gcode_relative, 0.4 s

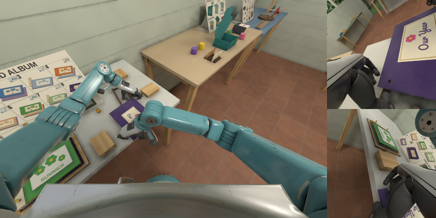R 323 139 861, 0 0 -100, -2 100 0, 29, tips 16 16 107, 16 78 108, 7 44 74. L 566 184 860, 0 0 -100, -3 100 0, 29, tips 16 -17 107, 16 -77 107, 6 -43 74. Base. Head 0 54. Camera 138 0 1362, 58 0 -81, 0 -100 0

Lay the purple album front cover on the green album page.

T1 G91 G1 X6.9 Y-0.9 Z-0.1 A0.0 B0.0 C0.0 S17.9
T1 M100 (thumb) 1.3 10.7 -0.2
T1 M100 (index) 0.9 -9.9 0.1
T2 G91 G1 X-7.0 Y-0.1 Z0.9 A0.0 B0.0 C0.0 S17.3
T2 M100 (thumb) 2.0 -10.3 -0.4
T2 M100 (index) 1.0 10.0 1.1
